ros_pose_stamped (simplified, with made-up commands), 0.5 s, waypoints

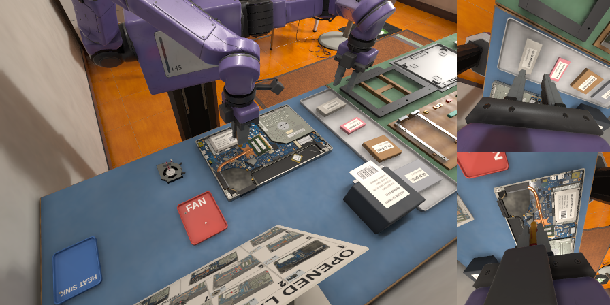R 451 44 931, 0 0 -100, -99 -16 0, 16. L 350 430 922, 0 0 -100, 93 37 0, 34. Base. Camera 846 -97 1390, -60 16 -78, 31 95 -4
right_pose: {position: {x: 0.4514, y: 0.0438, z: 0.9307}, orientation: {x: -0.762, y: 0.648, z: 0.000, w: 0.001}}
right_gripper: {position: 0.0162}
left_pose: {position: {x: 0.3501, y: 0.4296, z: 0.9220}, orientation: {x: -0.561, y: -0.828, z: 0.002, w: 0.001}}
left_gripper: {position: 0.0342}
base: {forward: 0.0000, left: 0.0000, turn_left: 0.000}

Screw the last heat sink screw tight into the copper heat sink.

right_pose: {position: {x: 0.4938, y: -0.0721, z: 0.9618}, orientation: {x: -0.906, y: 0.422, z: -0.027, w: -0.012}}
right_gripper: {position: 0.0004}
left_pose: {position: {x: 0.3503, y: 0.4293, z: 0.9222}, orientation: {x: -0.561, y: -0.828, z: 0.002, w: 0.002}}
